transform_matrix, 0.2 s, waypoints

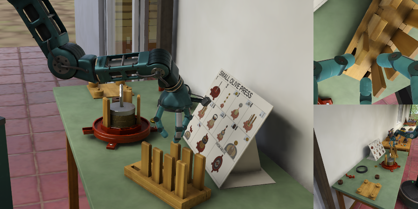R 289 -430 170, 0 1 -100, -94 34 0, 37, tips 0 -27 153, 23 13 152, -23 13 152. Base. Camera -813 -987 723, 82 46 -35, 50 -87 3
matrix: -0.338 -0.941 -0.002 0.289 -0.941 0.338 0.007 -0.430 -0.006 0.004 -1.000 0.170; gripper: 0.037; thumb: 0.000 -0.027 0.153; index: 0.023 0.013 0.152; middle: -0.023 0.013 0.152
base: 0.000 0.000 0.000

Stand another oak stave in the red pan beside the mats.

matrix: -0.337 -0.941 -0.005 0.289 -0.941 0.337 0.004 -0.429 -0.002 0.006 -1.000 0.170; index: 0.023 0.013 0.153; middle: -0.022 0.013 0.152
